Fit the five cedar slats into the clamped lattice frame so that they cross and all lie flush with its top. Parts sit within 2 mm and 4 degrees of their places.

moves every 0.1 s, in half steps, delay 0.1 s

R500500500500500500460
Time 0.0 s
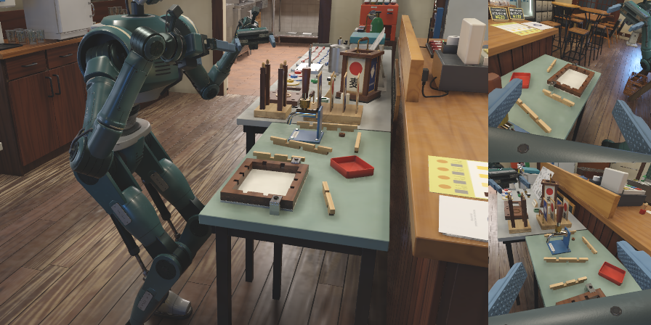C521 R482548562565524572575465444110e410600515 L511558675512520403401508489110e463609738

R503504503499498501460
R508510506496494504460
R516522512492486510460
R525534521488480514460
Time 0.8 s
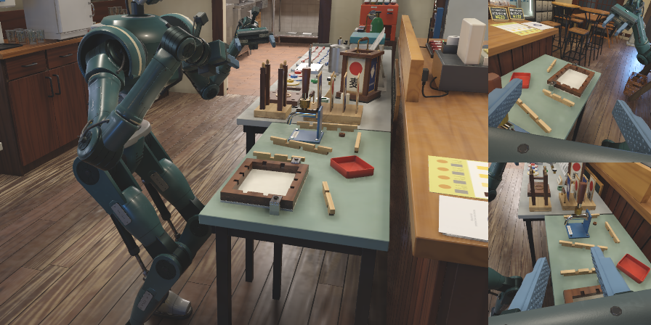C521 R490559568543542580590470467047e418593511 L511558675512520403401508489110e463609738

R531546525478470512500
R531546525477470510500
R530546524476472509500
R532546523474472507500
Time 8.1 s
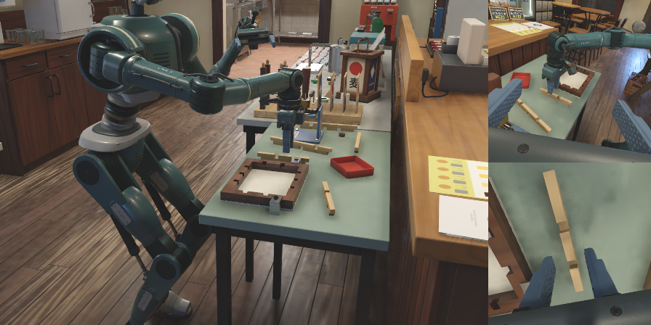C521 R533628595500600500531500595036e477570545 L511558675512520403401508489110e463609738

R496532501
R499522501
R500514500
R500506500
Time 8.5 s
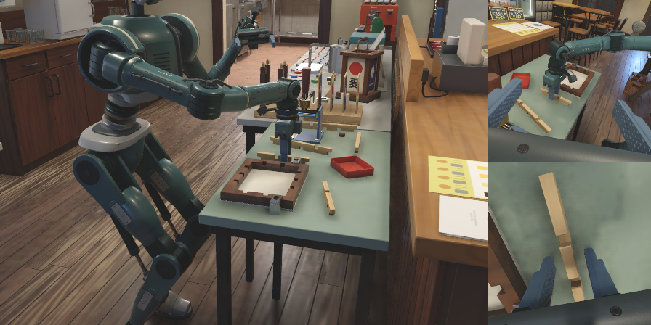C521 R531635595500600500531500595036e476574545 L511558675512520403401508489110e463609738

hold
hold
R500500500499500499464
hold
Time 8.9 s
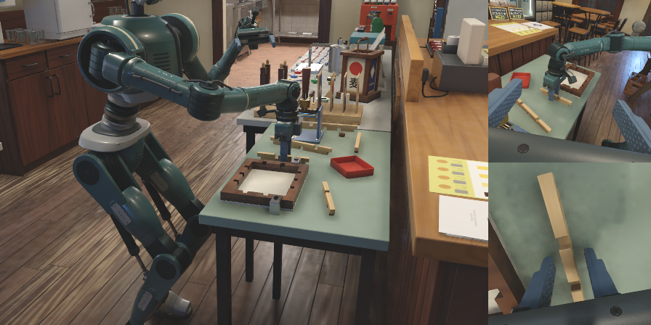C521 R531636595500600500531500595036e476574545 L511558675512520403401508489110e463609738

hold
hold
hold
hold
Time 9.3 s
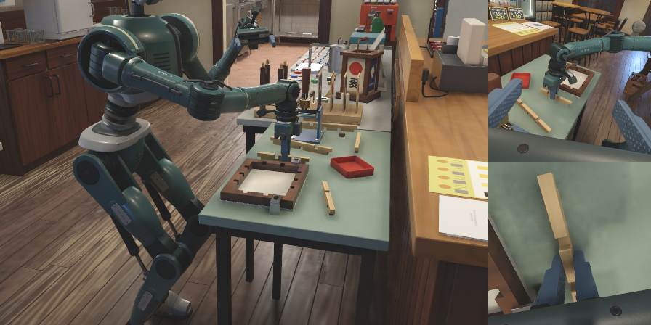C521 R531636595501600500531500595012e476574545 L511558675512520403401508489110e463609738

hold
hold
R500490500
R500476500
R500454500500502500500
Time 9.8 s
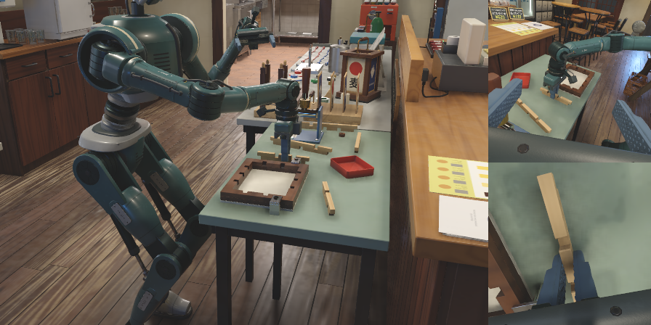C521 R531634595501600500531500595011e476574545 L512558675512520403401508489110e463609738

R497440497500506503500
R496440493501516501500
R494450487500530500500
R491466481500538500500
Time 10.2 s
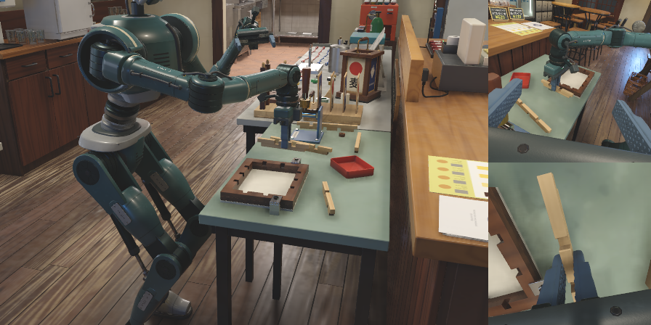C521 R531623594500600500539500592011e477569544 L511558675512520403401508489110e463609738

R492480480500538500500
R494490481500538500500
R494494481500538500500
R491498481500538500500
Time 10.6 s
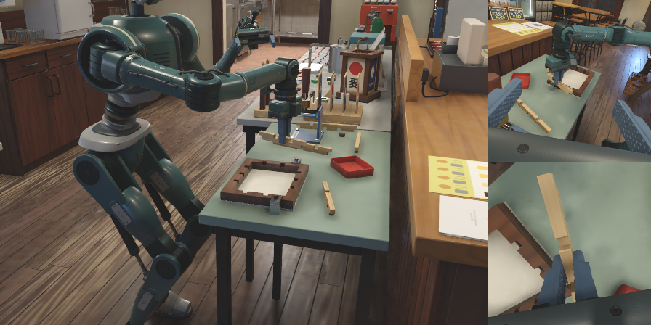C521 R530619590500600500563500578011e475567540 L511558675512520403401508489110e463609738

R492500480500540500500e488510484
R492500480501540499500e489512485
R492500483501538499500
R494500481500538500500
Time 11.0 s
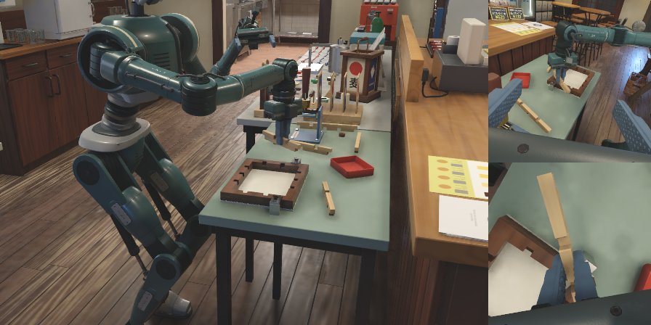C521 R528618585500600500585500553011e472569536 L512558675512520403401508489110e463609738

R492500483500538500500
R492500480500538500500
R492500480500538500500
R492502483500540500500
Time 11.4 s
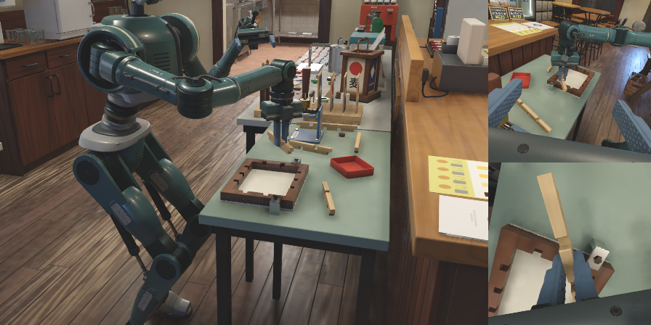C521 R526618582500600500595500531011e471569534 L511558675512520403401508489110e463609738

R492502483499540499500
R492500480499538499500
R492498480500538500500
R494500481501538499500
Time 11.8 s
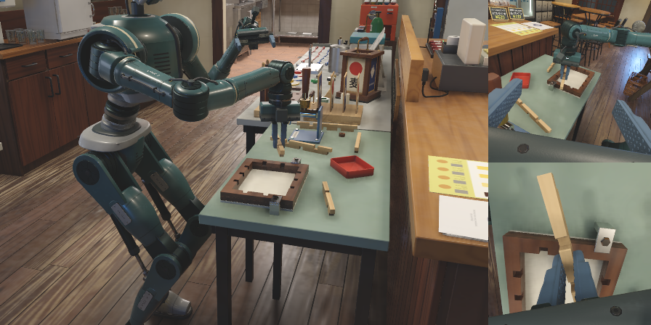C521 R525618578500600499600500503011e469570531 L511558675512520403401508489110e463609738

R492500483501538499500
R492500483500538500500
R492500480500538500500
R494500481500538500500
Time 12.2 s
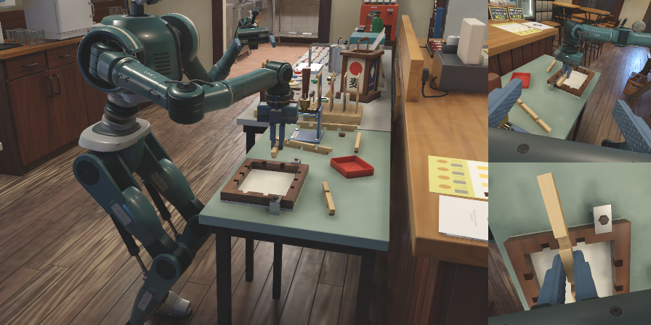C521 R523618574500600500597500475011e466571528 L511558675512520403401508489110e463609738

R492500480500538500500
R491500481500538500500
R491500481501538499500
R494500481501540499500
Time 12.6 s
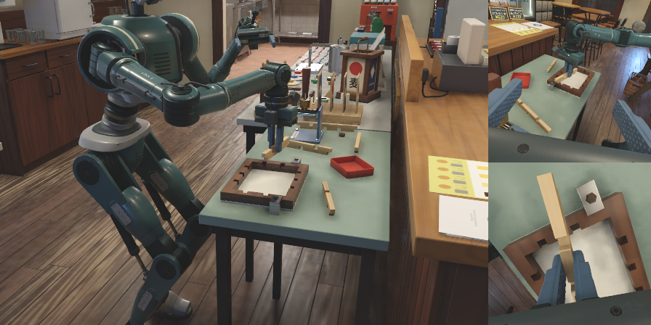C521 R521618570500600500586500449011e464571525 L511558675512520403401508489110e463609738

R494500481500540500500
R492500483500538500500
R491500481500538500500
R492500480500538500500
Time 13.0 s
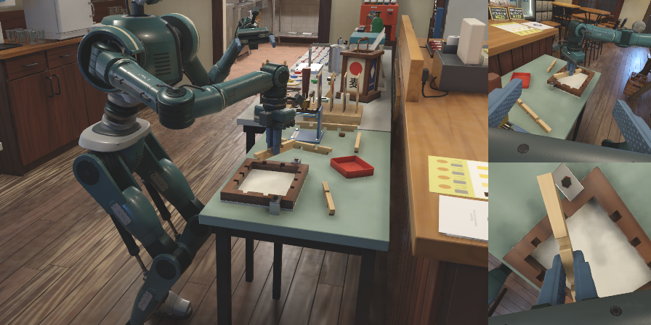C521 R520618566500600500565500424011e460572522 L511558675512520403401508489110e463609738

R492500480500538500500
R494500481500538500500
R492500483500538500500
R492500483500538500500
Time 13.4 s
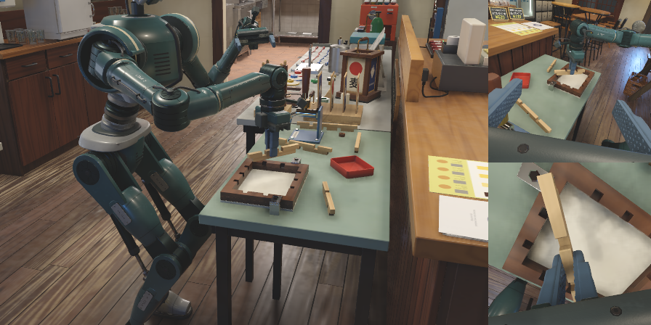C521 R518618562500600500545500410011e458573521 L511558675512520403401508489110e463609738

R492500480499540499500
R492500480499540499500
R494500481501538499500
R494502481501538499500
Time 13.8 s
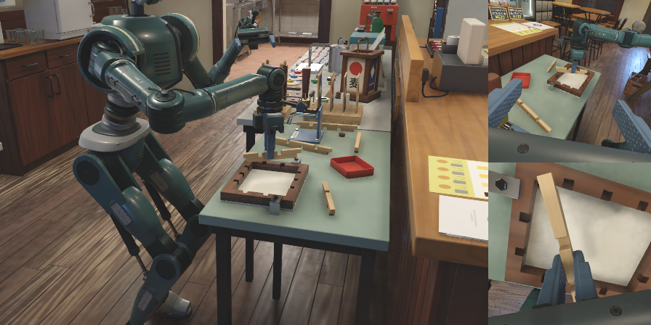C521 R517618558500600499517499401011e456573519 L511558675512520403401508489110e463609738

R492504483500538500500
R491508481500538500500
R492512480500538500500
R495518483500534500500
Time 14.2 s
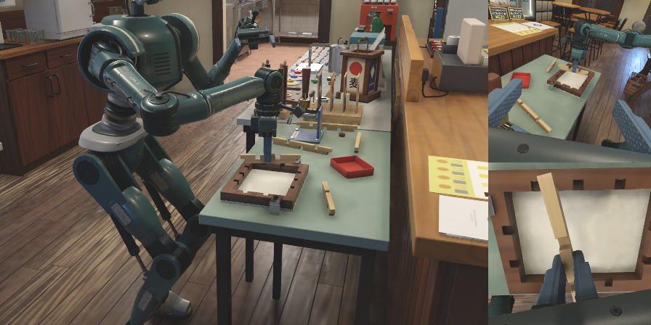C521 R515620554500600500486500401011e452575516 L511558675512520403401508489110e463609738

R496524487500528500500
R496524493500518500500
R497518494
hold
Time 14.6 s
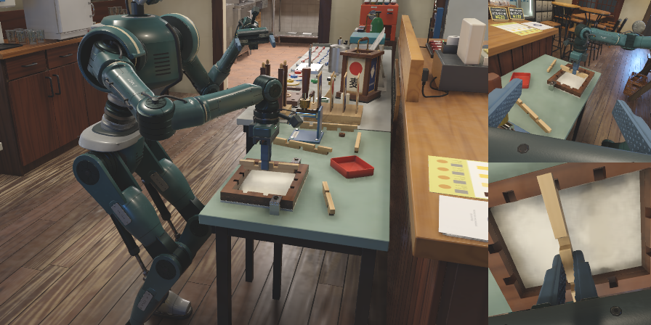C521 R514624552500600500472500404011e450577516 L511558675512520403401508489110e463609738

R500502500
hold
hold
R495510507507500502500
R494518511513500505500
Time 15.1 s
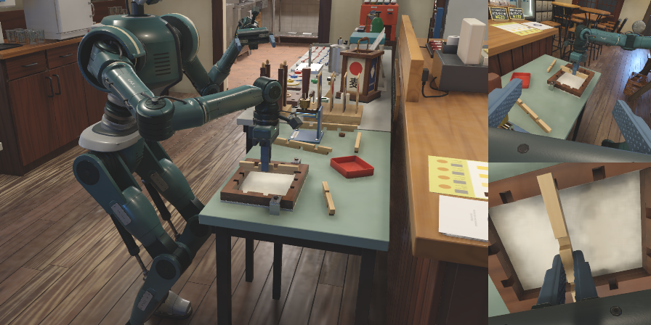C521 R514625552500600500472500404011e450577516 L511558675512520403401508489110e463609738

R495518507513500505500
R498510504511500501500
R503506500509500498500
R507504499506500497500
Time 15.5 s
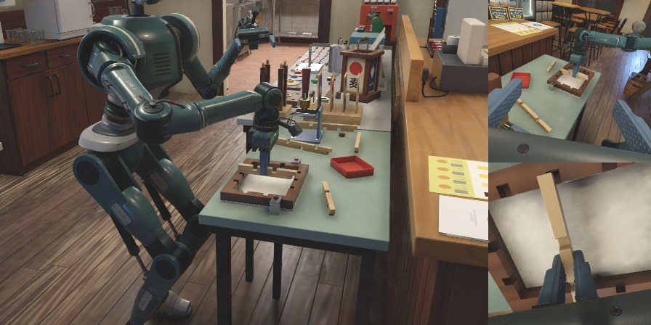C521 R513628553498600510472509404011e448579515 L511558675512520403401508489110e463609738

R510502496503500497500
R509504498503500494500
R504506499505500493500
R501510499506500492500
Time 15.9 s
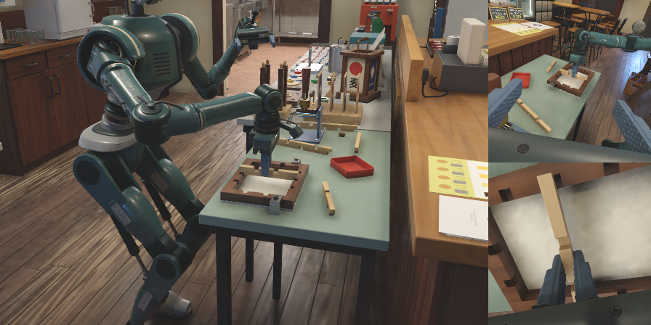C521 R514629553500599512472512405011e448579515 L511558675512520403401509489110e463609738

R500516500
R499520499501502499500
R497512494
R496508490500504500500
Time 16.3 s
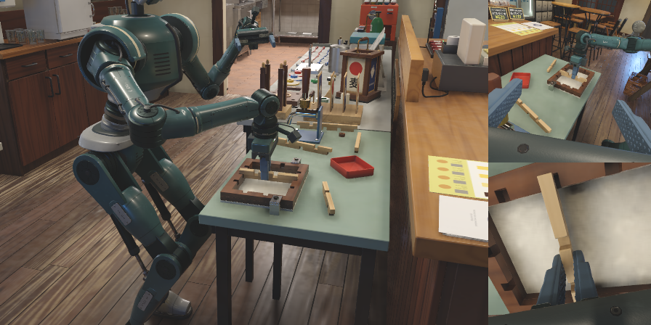C521 R514631553503599515472515405011e445580514 L511558675512520403401508489110e463609738

R495508488499502499500
R495508488
R496506490496496501500
R496506493494496503500
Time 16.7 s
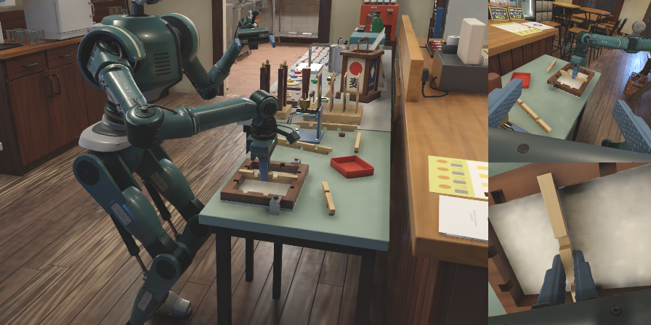C521 R514631552504599515472516405011e444581513 L511558676512520403401508489110e463609738

R499506496487498504500
R499508499483500505500
R500508500483502505500
R500508500486502505500
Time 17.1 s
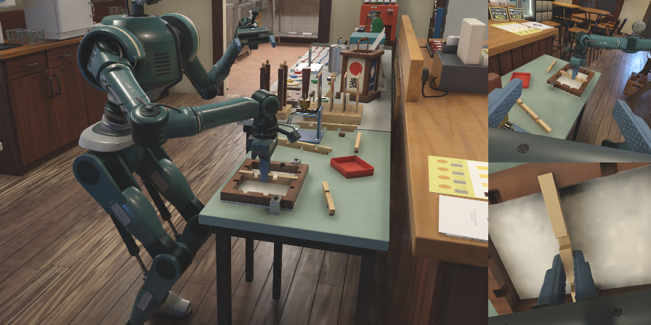C521 R514632552501600506472507404011e446580515 L512558675512520403401508489110e463609738

R500508500491500502500
R500508500
R499506501
hold
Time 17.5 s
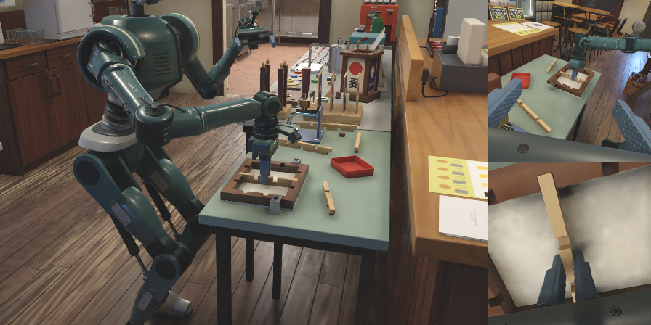C521 R514634552500600501472501404011e449580516 L511558675512520403401509489110e463609738

hold
R500502500500500500515
hold
R500502500
hold
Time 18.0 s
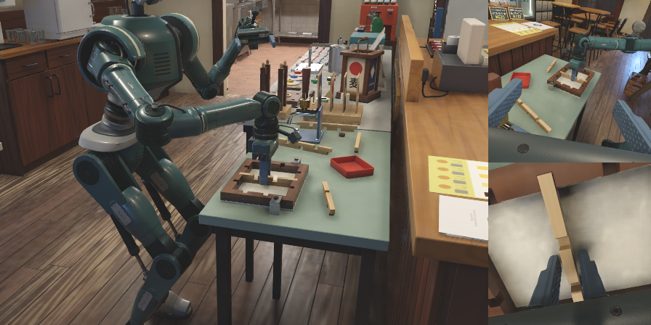C521 R514634552500600501472501404026e449581516 L511558675512520403401508489110e463609738

R497492500500500500510
R496480501
R497460511499502499500
R502440528497504494500
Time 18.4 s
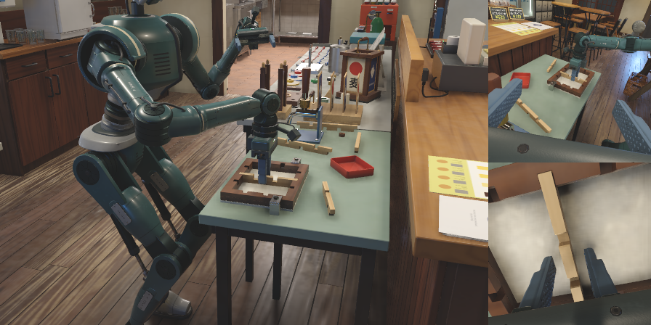C521 R513632552500600501472501404036e448580516 L511558675512520403401508489110e463609738

R515438552495506486500
R533458575493508477500
R545478591491510473500
R551490597490510471500
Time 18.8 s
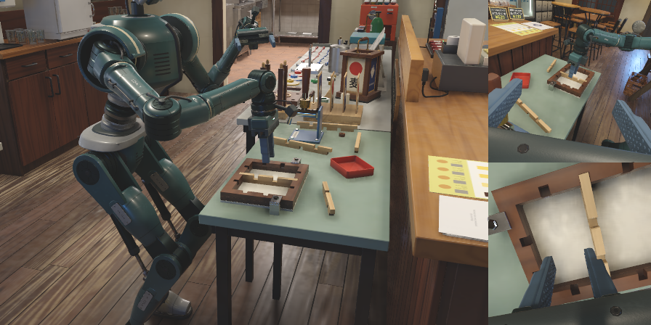C521 R518621565512599496467501406036e453577518 L511558675512520403401508489110e463609738

R551492597487510471500
R551490597487510471500
R549490596487512471500
R551490594487512471500
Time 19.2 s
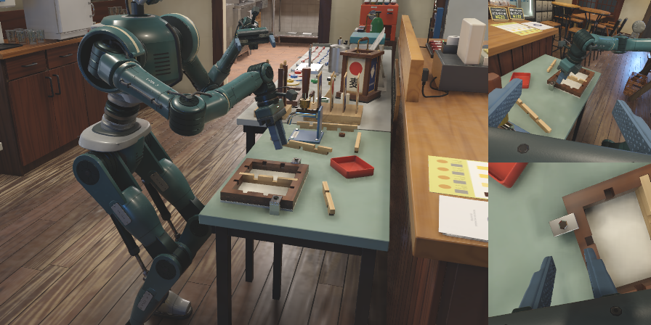C521 R528619585531594486460500408036e466579532 L512558675512520403401508489110e463609738

R549490596487510471500e554488589
R549488596487510471500e555462593
R549490596486510472500e551450600
R551490594486510472500e543448610
